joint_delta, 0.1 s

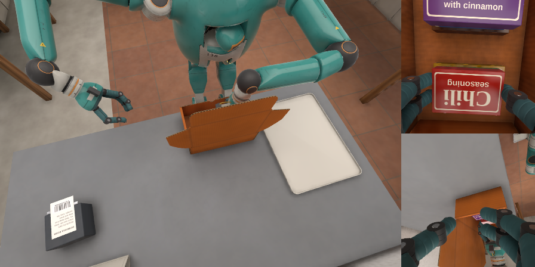R joints 70 120 -67 104 -24 60 1, 410 -404 189, 21 63 -75, -95 31 -1, 29, tips 0 -24 145, 12 23 146, -12 23 147. L joints 98 38 -74 106 -98 80 -87, 425 -22 60, 1 -14 -99, -100 -7 0, 78, tips 0 47 145, 12 -48 147, -12 -48 146. Torso joints 422. Base. Camera 771 -186 753, -40 5 -92, 15 99 -1

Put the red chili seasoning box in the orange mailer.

R500500500500500500500501t500500500i500500500m500500500 L499501500502498499502485t500481498i500516499m500515499 B500500500
